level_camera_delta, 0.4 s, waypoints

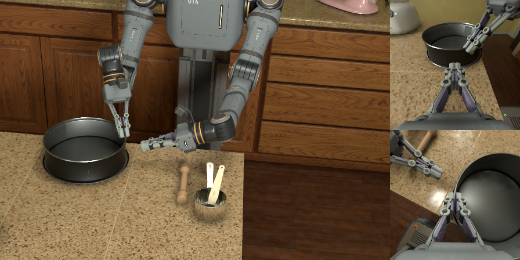R -162 944 1498, 22 79 -58, -93 0 -36, 2. L -90 956 1449, -94 34 4, 4 0 100, 0. Camera 1021, 3 53 85, 100 -5 0

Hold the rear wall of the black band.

R507499443499557500498 L500500500
